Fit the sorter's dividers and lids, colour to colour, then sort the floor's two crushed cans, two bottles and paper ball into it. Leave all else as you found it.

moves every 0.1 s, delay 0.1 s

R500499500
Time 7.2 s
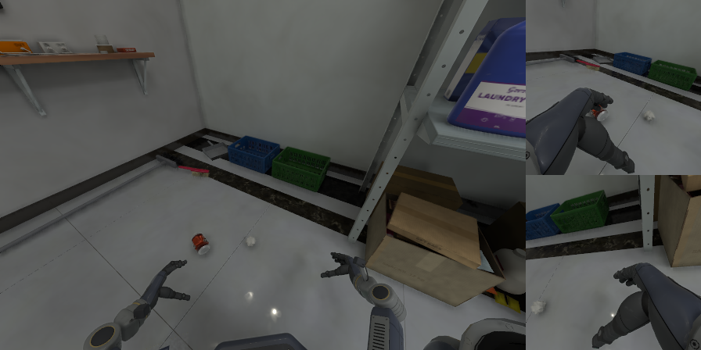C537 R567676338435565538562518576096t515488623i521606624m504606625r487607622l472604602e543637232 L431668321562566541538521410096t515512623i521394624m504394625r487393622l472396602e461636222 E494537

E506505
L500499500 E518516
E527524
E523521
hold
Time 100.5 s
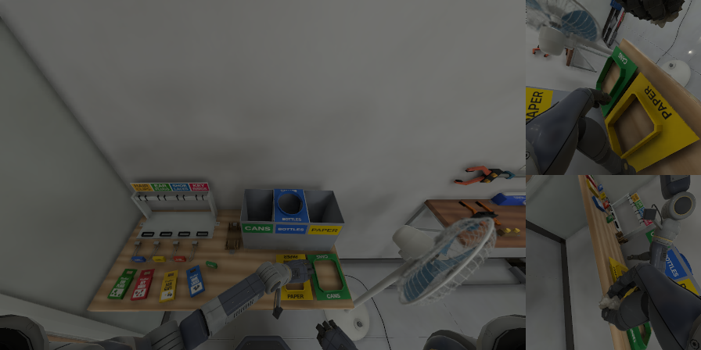C542 R553701269500590544422473556014t516527625i521555626m504557626r487551623l472551609e534615192 L533699318499590544400499499096t515518620i521390622m504389624r488388619l472395602e444635256 E500542

L499513499t500495502i500502501m500502500r500504501
L500507499t500490503i500504502m500503501
Lt500498500i500502500
Lt500493502i500505502m500503501
Lt500503500i501499500m500501500
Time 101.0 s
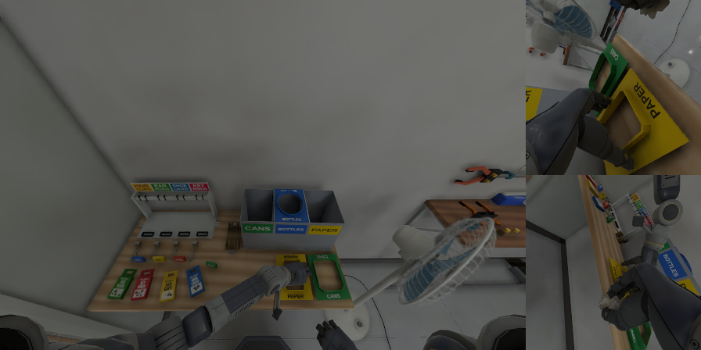C542 R553701269500590544422473556014t516527625i521555626m504557626r487551623l472551609e534615192 L533705318499590544400500499096t515507624i521398625m504395625r488395621l472397603e445635258 E500542

Lt500495500i501500499m500503499r500505500l500503502
Lt500497500i501502500m500504500
Li501505500m500505500r500505500l500503502
Lt500500501i501507500m500505500r500505500l500503501
Lt500503500m500505500r500506500l500503501
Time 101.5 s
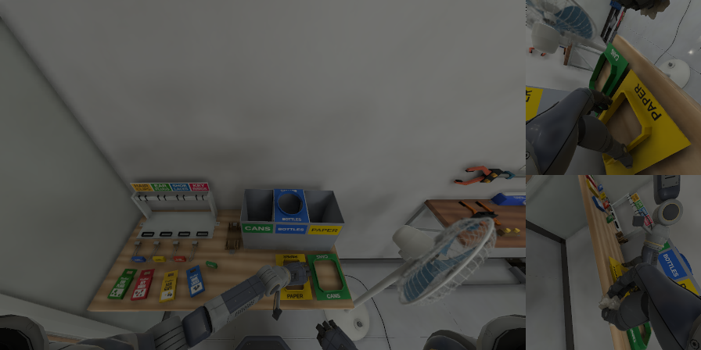C542 R553701269500590544422473556014t516527625i521555626m504557626r487551623l472551609e534615192 L533705318500590544400500499091t515505625i520399625m504400625r488400621l472400605e445635258 E500542

Lt500504499i501507501m500505500r500506500l500505502
Li501508501m500505500r500506500l500506502
Li501508501m500505500r500506500l500506502
Lm500505500r500505500l500504500
Li501507500m500505500r500505500l499501499
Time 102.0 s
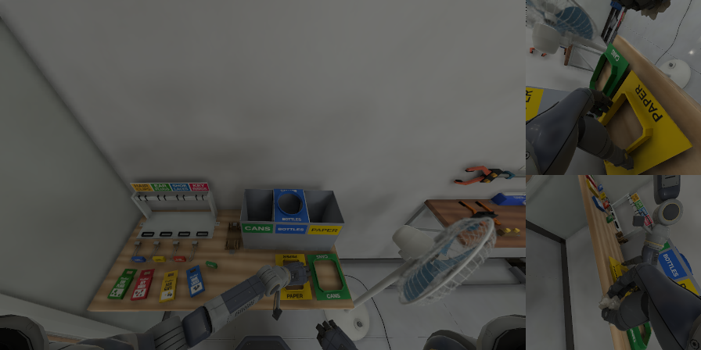C542 R553701269500590544422473556014t516527625i521555626m504557626r487551623l472551609e534615192 L533705318500590544400500499087t515508624i520405625m504408625r488409621l473413610e445635258 E500542

Li501506500m500505500r500505500l499499499
Li501507500m500499500r499505500l499498499
Li501507501r499505500l499497498
Li501507501r500505500l499497498
Lr500505500l499492498
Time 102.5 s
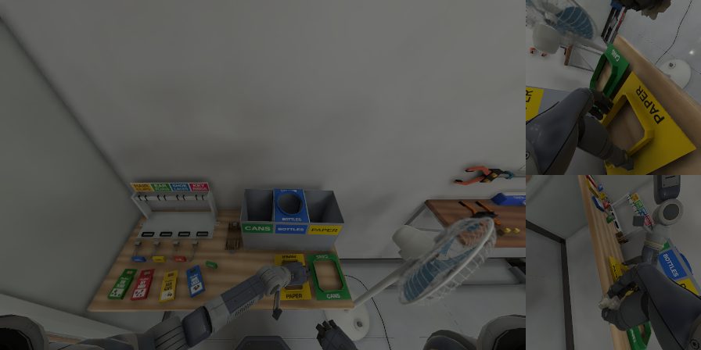C542 R553701269500590544422473556014t516527625i521555626m504557626r487551623l472551609e534615192 L533705318500590544400501499084t515509624i520410625m504410625r487417621l473418611e445635258 E500542

Lr500505500
Lr500505500
Lt500496501i501502500m500501500r500495500
Lt500487503i500505500m500503500
Lt500480503i500510500m500505499
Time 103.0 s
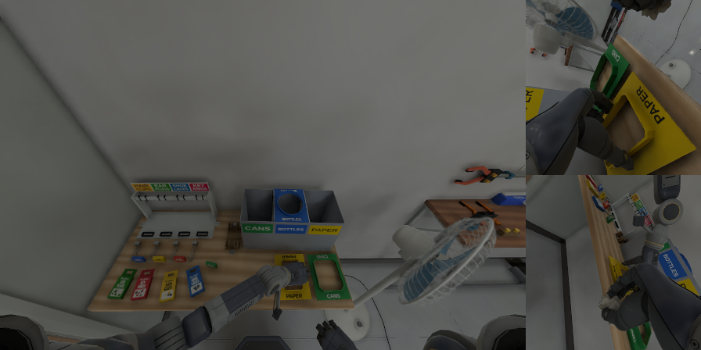C542 R553701269500590544422473556014t516527625i521555626m504557626r487551623l472551609e534615193 L533704318500590544400501499082t515508624i520412625m504410625r487421621l472410609e445635258 E500542

Lt501479503i500512500m500505499
L499502500i501513500m500505500
Li501514500
Lm500506500
hold
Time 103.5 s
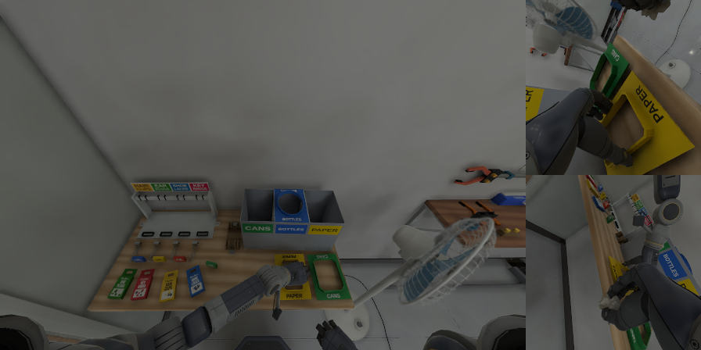C542 R553701270500590544422473556014t516527625i521555626m504557626r487551623l472551609e535615193 L533704318500590544400500499078t515505625i520412625m504411625r487417621l472410609e445635258 E500542

L499501499
L499491498
L500478496
L505464496
L509455494
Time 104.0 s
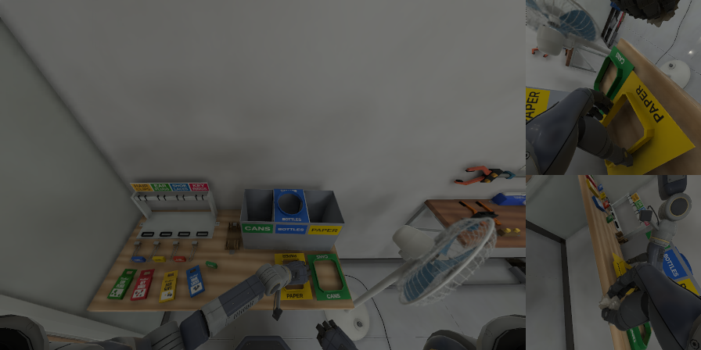C542 R553701269500590544422473556014t516527625i521555626m504557626r487551623l472551609e534615192 L533698317499590544400500499078t515505625i521412625m505411625r487417621l472410609e444636256 E500542

L516451495500501500500
L523451495e505494526
L527451497e509492533
L527452497500501500500e514490533
L526452496
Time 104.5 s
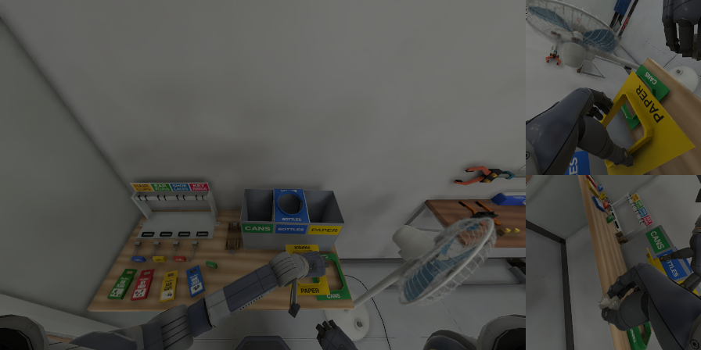C542 R553701269500590544422473556014t516527625i521555626m504557626r487551623l472551609e534615192 L544671315500590544400500500078t515505625i521412625m505411625r487417621l472410609e447634264 E500542

L526452496
L526452496500501500500
L526452498
L523457510500501499500
L520466525
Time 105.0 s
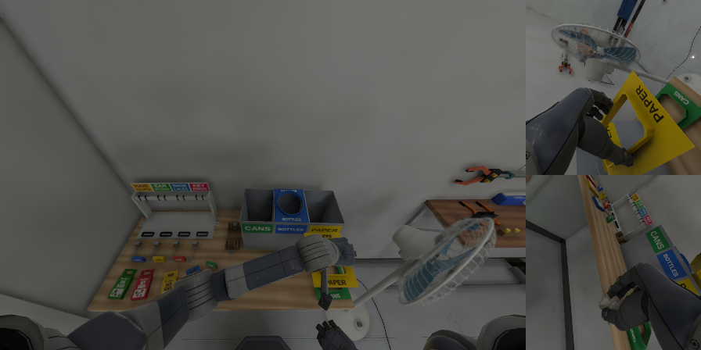C542 R553701269500590544422473556014t516527625i521555626m504557626r487551623l472551609e534615192 L559645314501590544400500502078t515505625i521412625m505411625r487417621l472410609e459625281 E500542

L513481540
L506496549
L501503554
L499505554
L499505553
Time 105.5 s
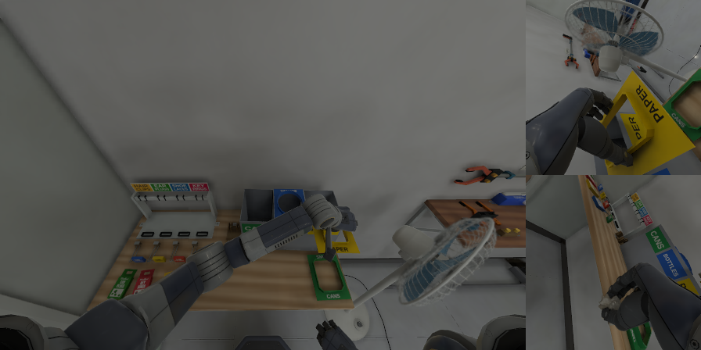C542 R553701269500590544422473556014t516527625i521555626m504557626r487551623l472551609e534615192 L565640339501590543400500503078t515505625i521412625m505411625r487417621l472410609e468613293 E500542

L500505551
L500504545
L500503537
L500503529
L499502522
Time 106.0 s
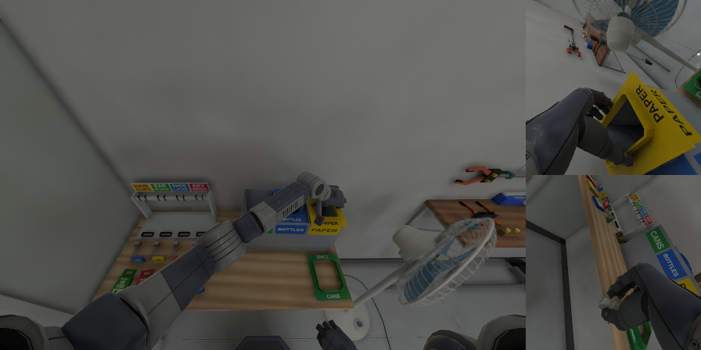C542 R553701269500590544422473556014t516527625i521555626m504557626r487551623l472551609e534615192 L565642364501590543400500503078t515505625i521412625m505411625r487417621l472410609e475601300 E500542

L498500512
L499499503
Lt500483502
hold
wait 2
L498499499
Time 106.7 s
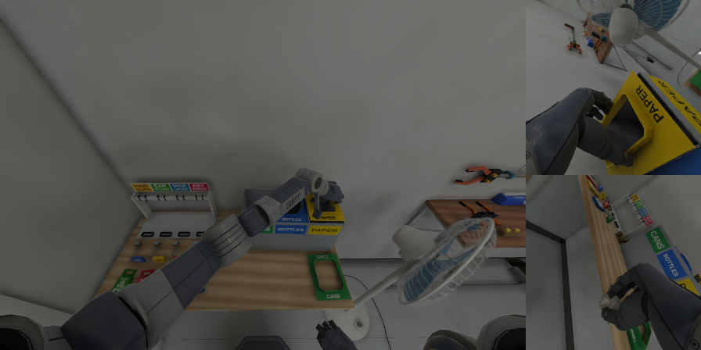C542 R553701269500590544422473556014t516527625i521555626m504557626r487551623l472551609e534615192 L565643369501590544400500503078t515505625i521412625m505412625r487417621l472410609e479596301 E500542

hold
hold
L498499498
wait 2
L501501498500501500500
L502503497501502499500
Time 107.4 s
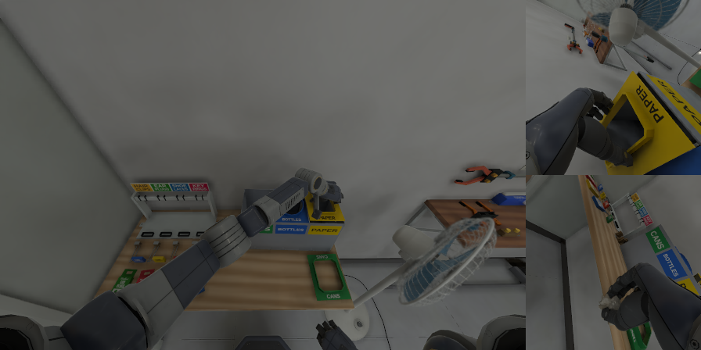C542 R553701269500590544422473556014t516527625i521555626m504557626r487551623l472551609e534615192 L565643369501590544400500503078t515505625i521412625m505412625r487417621l472410609e479597301 E500542

L502504497
L500505499
L499505499
L498505498
L499506498
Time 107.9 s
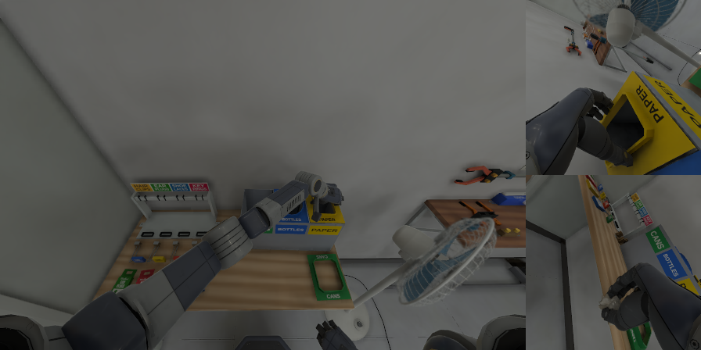C542 R553701269500590544422473556014t516527625i521555626m504557626r487551623l472551609e534615192 L566646368503590544400501504078t515505625i521412625m505412625r487417621l472410609e480597300 E500542

L499505499
hold
L498504498
hold
L498504499t502483503i499513500m500505500
hold
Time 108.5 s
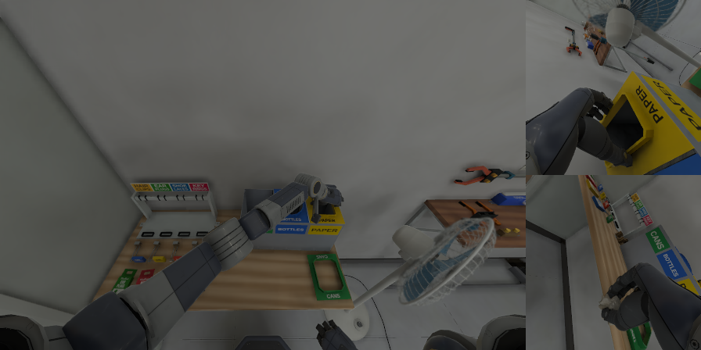C542 R553701269500590544422473556014t516527625i521555626m504557626r487551623l472551609e534615192 L567647368504589545400502504078t514505625i521412625m504412625r487417621l472410609e480598300 E500542

hold
L499499499500500500500
hold
Lt503483502
hold
